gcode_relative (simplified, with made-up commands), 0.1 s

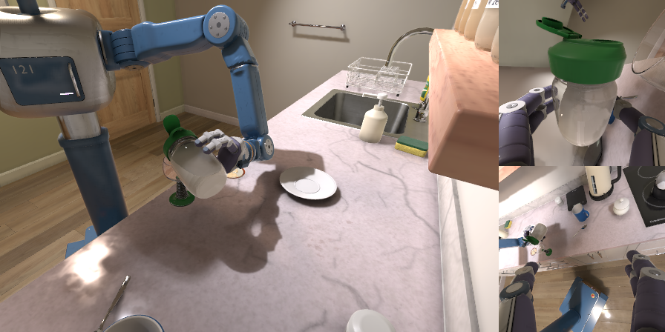R 576 -194 390, 36 56 -75, 51 -79 -34, 126, tips 0 -75 146, 12 74 147, -12 74 147. L 592 296 150, 51 -82 26, -13 -37 -92, 73, tips 0 47 145, 12 -43 147, -12 -42 147. Camera 1032 200 425, -77 36 -53, 40 91 4

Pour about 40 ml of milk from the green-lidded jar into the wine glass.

T2 G91 G1 X0.2 Y-0.5 Z1.3 A-0.1 B-0.3 C0.2 S58.4
